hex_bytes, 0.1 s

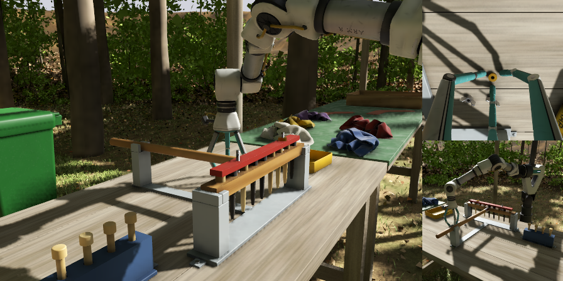R 45 357 1115, 0 100 0, 90 0 43, 37, tips 0 -24 200, 22 13 200, -22 13 200. Base. Camera 369, 0 21 98, 100 1 0

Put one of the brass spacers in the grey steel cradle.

7AD81A740800800800DCE80083A7EF7B77D77EF8487D87EF800800800
